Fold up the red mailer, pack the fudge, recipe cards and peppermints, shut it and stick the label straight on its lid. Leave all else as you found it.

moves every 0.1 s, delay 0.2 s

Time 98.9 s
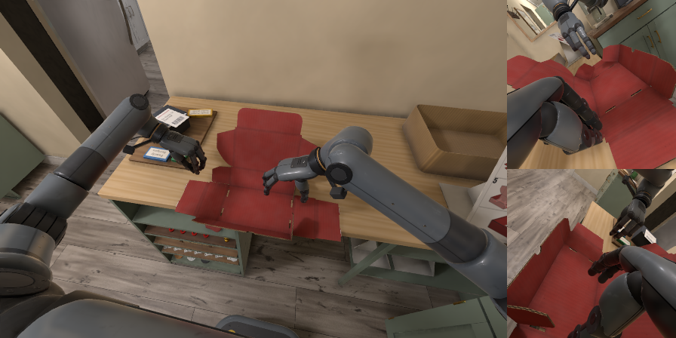C550 R518626334500600499404500527083t517497624i528596625m506596625r487540567e602591265 L455633362528594483405530508000t517460624i524448625m506447625r487460567e402591290 E512550

R492526507 L502502505489486499500t504475489i499513494m500511495
R493527507 L501504506488486499500t503484494i499509496m500505498r500500497
R494526507 L500505507489486499500t501493497i500504498m500501500r500500497
R496522505 L500505507489486499500t500500499i500501499m500498501
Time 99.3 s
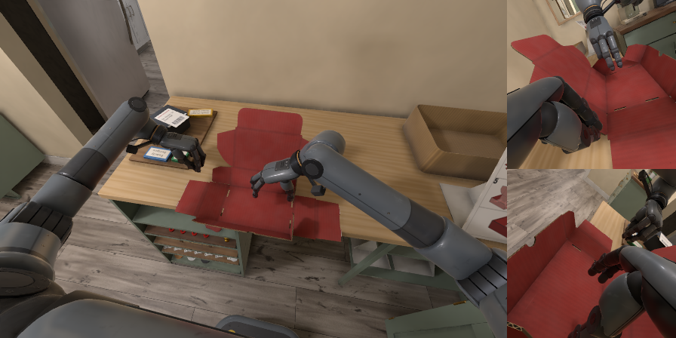C549 R513637338500600500403500523083t517497624i528596625m506596625r487540567e596595268 L456634365534590472406530482000t516456623i524448625m506450623r487460564e403592291 E512550

R497518501 L501504506489486499500t500500499m500498501r500500497
R500515500 L501503505489486499500i500502500r500499498
R500514500500500500500 L501504505488487499500
R500513500 L500504506488487498500r500499500
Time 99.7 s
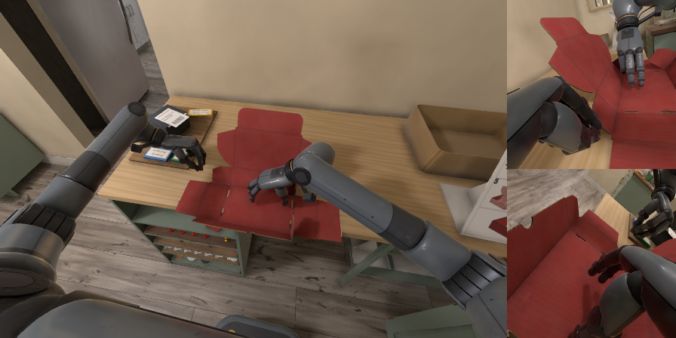C549 R512645339500600500403500523083t517497624i528596625m506596625r487540567e594597268 L456636367541585466412526460000t516458622i524447624m506448624r487459561e403593290 E512550

R501511499 L500504506489486498500i500502499r500500501
R502511499 L500505506489486499500
Rm500503501 L501505507488486499500
L501505508488486499500e496499497
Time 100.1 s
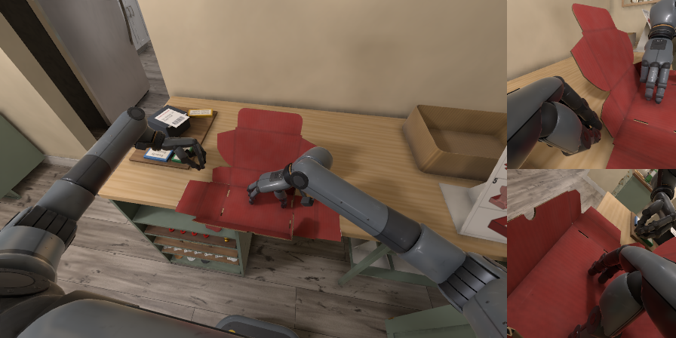C549 R512648340500600501403499523082t517497624i528596625m506595624r487540567e593598269 L457637370550577460423519439000t516459622i524448625m506448624r487459560e403594290 E512550

Rm500504502 L501506507489486499500m500501500
L501505507489486499500
Rm500505502 L501505507488486499500
L500505507488487499500
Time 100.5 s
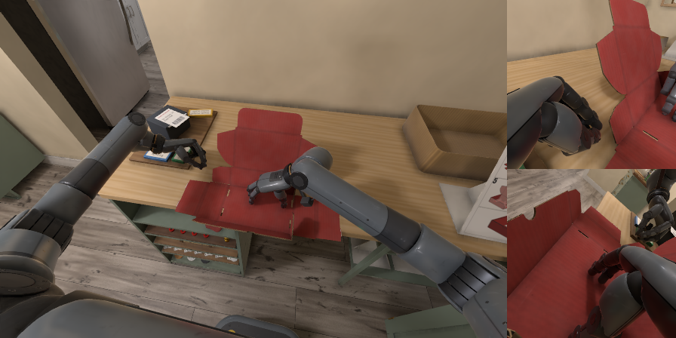C549 R512647340499600501403499523082t517496624i528596625m506594624r487540567e593598269 L458639373561568459440505420000t516459622i524448625m506448624r487459561e402594288 E512550

Rm500506501 L500505507488487499500
Rm500507501 L501505506488486499500
Rt501501500 L501506506489486499500t501497500
L500505507489486499500
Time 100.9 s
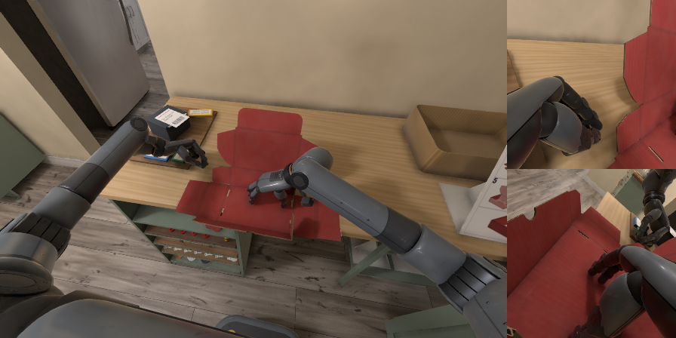C549 R512647340499600502403499523082t517496624i528596625m506594624r487540567e593598268 L458640375570559460458490410000t516459622i524448625m506449624r487459561e401594286 E512550

Rm500508501 L501505507488486499500
L501506506488487499500i500503499
L501504504492491499500
Rm500509502 L500502503497496500500
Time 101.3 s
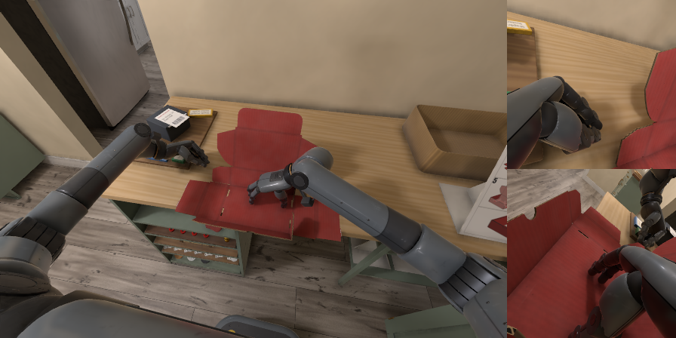C549 R512647340499600502403499523082t517497623i528596625m506595624r487540567e593598268 L459642378578552465475475406000t516458623i524447625m506449624r487459561e400594285 E512550

hold
Rm500509501
hold
Rm500510500
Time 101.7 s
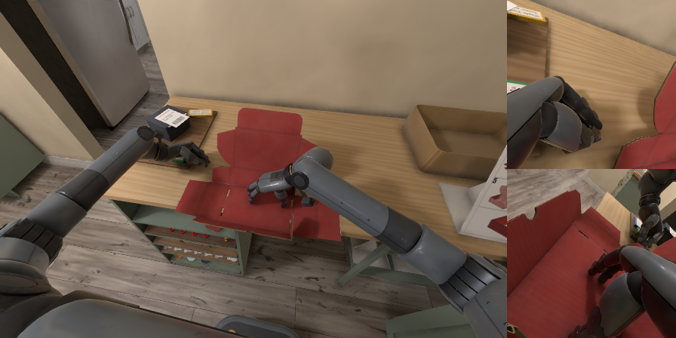C549 R512647340499600502403498523082t517497623i528596625m506595625r487540567e593598268 L459642378580551468481471406000t516458623i524448625m506449624r487459561e399594284 E512550

L499501502i500502499
L499502504
Rm500510500
Rm500510500
hold
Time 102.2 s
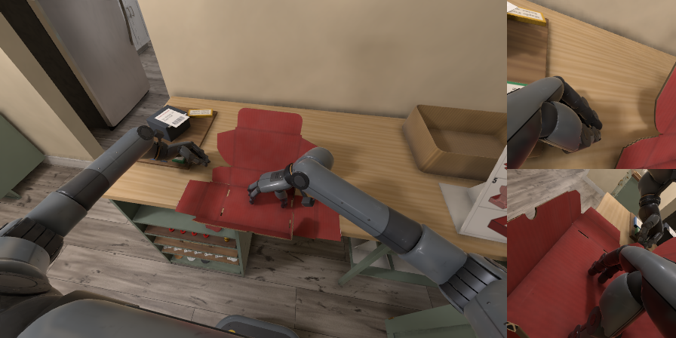C549 R512647340499600502403498523083t517497623i528596625m506597625r487540567e593598268 L459642379580551468480471406000t516458623i524447625m506448624r487459561e399594285 E512550

Rm500509500
L502502501
L514503500
L525504497
Rt500499501m500508500 L524502494499499499500t500500499i500501500m500499500r500500502
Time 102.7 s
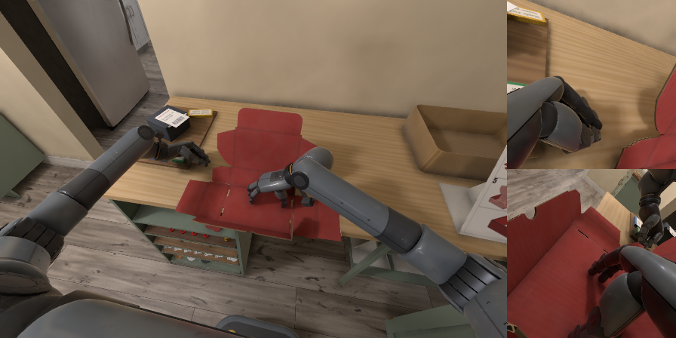C549 R512647340499600502403499523083t517497623i528596625m506597625r487540567e593598268 L461643378580550467480471406000t516458623i524447625m506448624r487459561e400595285 E512550

L517500490497499497500t500503500i500498500m500497500r500501504e496501494
L509498487496498495500t500508500i501493500m500493500r500501505e493500491
Rt500502500i500499500m500501500 L504498486495498494500t500505501i500496500m500496501r500501504
Rt500508501i500496501m500496501r500500498 L502498489496499496500t500509500i501492500m500492500
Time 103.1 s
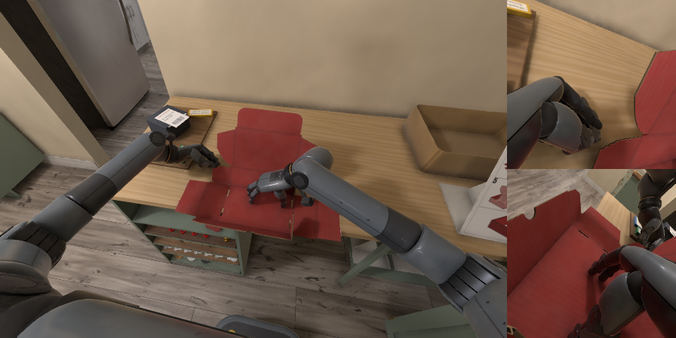C549 R512647340499600501403499523084t517497624i528596625m506599624r487540567e593598268 L469642374582547467481469407000t516460623i524446625m506447624r487459563e399595282 E512550

Rt500515501i500493501m500492501r500500497 L502500492498499498500t501506501i500497500m500497500
Rt500519501i500493501m500491501 L503499496t501511501i501493500m500493500
Rt500517501r500500497 L503499497t501507501i500498500m500497500
R502511499r500500497 L503499498t501511500i501494500m500493500
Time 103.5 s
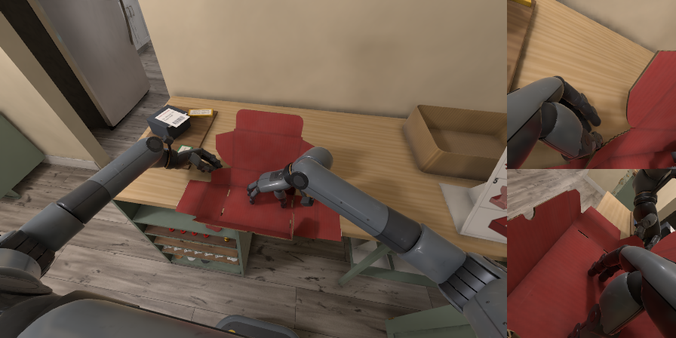C549 R512647340499600501403499524082t517497624i528594625m506599624r487540565e593598268 L470641369585542467481466408011t517467623i525439625m506440624r487460566e397596278 E512550

Rt501512500i500497500m500494500 L502500498t500506500i500498500m500498500
Rt501508500i500498500m500496500r500500497 L503500498t500511499i501493500m500493500
Rt501505501i500499500 L504500497t500507500i500497500m500497500
Rt501503501i500501500m500498501r500500497 L506500496t500510500i501493500m500493500
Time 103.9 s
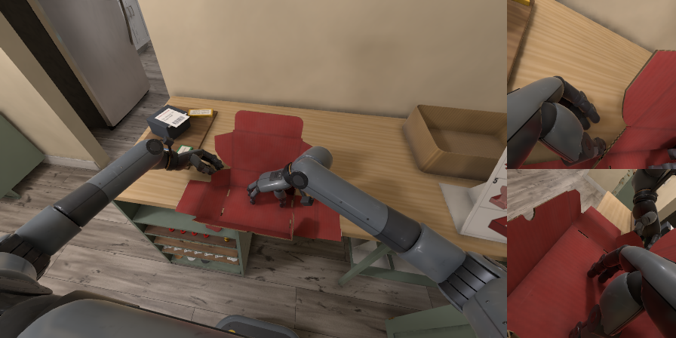C549 R512647340500600501403500523076t516501624i528593625m506596624r487540561e593598269 L471640368585542467481466408026t517476623i525434625m506434624r487460566e396595277 E512550

Rt501501501r500501498 L507500496i500496500m500496500
Rt501500500i500502500m500499501r500501500 L508500496t501510500i501494500m500494500
Rt501499500i500503500m500500501r500501502 L510500495500500499500t501507500i500497500m500497500
Rr500500503 L515501493499500498500t501506500i500497500m500497500
